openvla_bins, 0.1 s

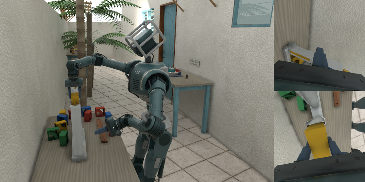R -409 38 1469, 0 96 27, 96 -7 26, 48. L -241 249 1339, -94 34 0, -33 -90 -28, 0. Base. Camera 865, 0 -96 -27

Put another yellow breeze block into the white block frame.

128 142 132 128 128 128 88 124 121 143 127 125 128 0 128 128 128
